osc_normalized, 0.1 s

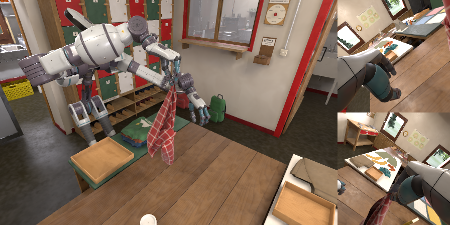R 892 -58 607, 20 3 -98, 97 13 20, 0, tips 19 51 153, 30 64 155, 6 61 153. L 910 168 299, 20 -5 -98, -96 20 -20, 44, tips 22 -26 154, 30 -90 155, 6 -90 154. Base. Camera 1380 -661 902, -56 66 -51, 76 65 2

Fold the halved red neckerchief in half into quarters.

[0.000, 0.000, 0.000, 0.000, 0.000, 0.000, 1.00, 0.000, 0.000, 0.000, 0.000, 0.000, 0.000, 0.000, 0.000, 0.000, 0.000, 0.000, 0.000, 0.000, 0.000, 0.000, 0.27, 0.000, 0.000, 0.000, 0.000, 0.000, 0.000, 0.000, 0.000, 0.000, 0.000, 0.000, 0.000]
